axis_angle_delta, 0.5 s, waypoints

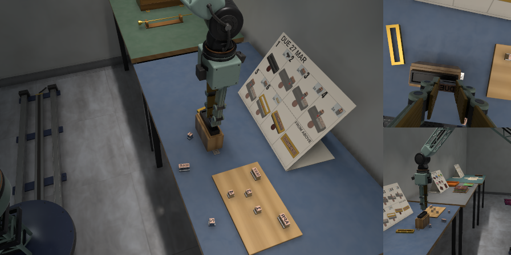R 880 -121 145, 0 0 -100, 0 -100 0, 32. Camera 586 -728 818, 23 64 -74, 94 -33 0

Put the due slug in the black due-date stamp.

position: 0.0 0.0 -1.2; rotation: -0.09 0.05 -1.00 0.3; gripper: 0.0
